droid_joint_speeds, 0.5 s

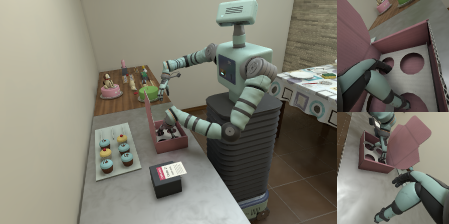R joints 27 68 -24 127 89 -75 29, 408 -222 152, 0 1 -100, 71 70 0, 76, tips 12 -5 105, 18 83 105, 4 83 105. L joints 38 23 -36 91 72 -86 23, 469 45 21, -17 0 -99, -64 76 11, 75, tips 12 3 105, 18 -82 105, 4 -87 105. Torso joints 289. Base. Camera 663 1025 713, -19 -86 -47, -96 26 -9

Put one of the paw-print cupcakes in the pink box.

[0.00, 0.00, 0.00, 0.01, 0.00, 0.00, 0.00, 0.06, 0.000, 0.000, 0.000, 0.000, 0.000, 0.000, 0.000, 0.000, 0.000, 0.10, 0.08, 0.03, 0.17, 0.17, -0.20, 0.22, 0.08, 0.000, 0.000, 0.000, 0.000, 0.000, 0.000, 0.002, 0.010, 0.001, 0.000, 0.000, 0.000, 0.000]
